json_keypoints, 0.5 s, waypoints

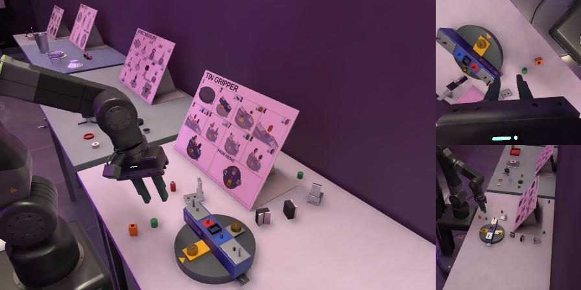R 300 -149 128, 22 -14 -97, -68 70 -25, 33. Base. Camera 59 -695 613, 53 68 -51, 79 -61 0
{"arm": {"points": [274.6, -133.0, 244.1, 318.5, -167.8, 134.6, 282.5, -130.8, 121.5]}, "base": [0.0, 0.0, 0.000]}

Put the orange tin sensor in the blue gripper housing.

{"arm": {"points": [270.9, -129.5, 242.9, 313.8, -162.4, 132.5, 277.0, -126.0, 120.2]}, "base": [0.0, 0.1, 0.000]}
